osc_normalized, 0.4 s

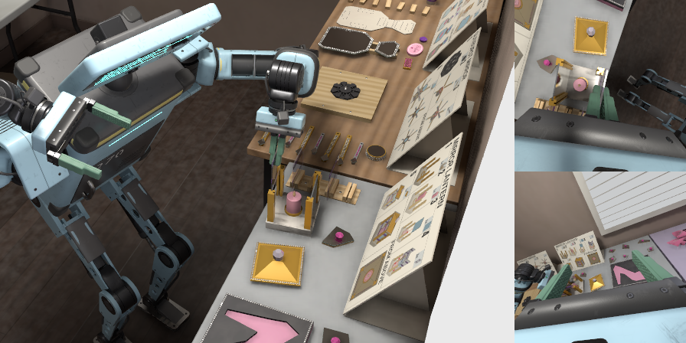R 403 -226 480, 86 40 -32, 36 -92 -17, 110. L 455 191 194, 14 -34 -93, -91 -41 1, 4. Base. Camera 1144 -700 1196, -47 56 -68, 77 64 0

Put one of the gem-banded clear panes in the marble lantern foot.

[0.000, 0.000, 0.000, 0.000, 0.000, 0.000, -1.00, 0.000, 0.001, -0.036, 0.000, 0.000, 0.000, 0.99, 0.000, 0.000, 0.000]
